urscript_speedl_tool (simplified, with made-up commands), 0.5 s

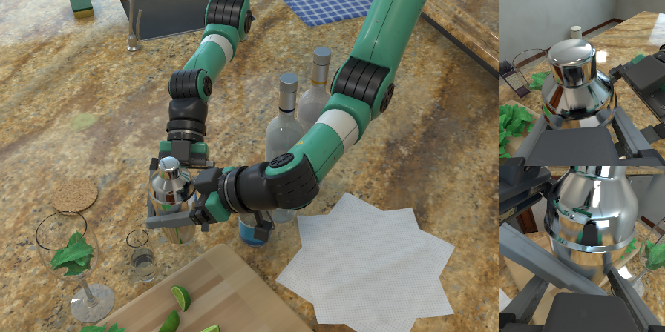R -119 675 530, -6 53 -84, -100 0 7, 80. L -137 636 537, -80 53 28, 33 0 94, 66. Base. Camera 845, 0 71 70, 100 0 0

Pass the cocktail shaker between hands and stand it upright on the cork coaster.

right: speedl(in_tool([0.000, 0.000, 0.000, 0.00, 0.00, 0.00]), a=5)
right: rq_move(128)
left: speedl(in_tool([0.000, 0.000, 0.000, 0.00, 0.00, 0.00]), a=5)
left: rq_move(76)
set_base([0.000, 0.000, 0.000])
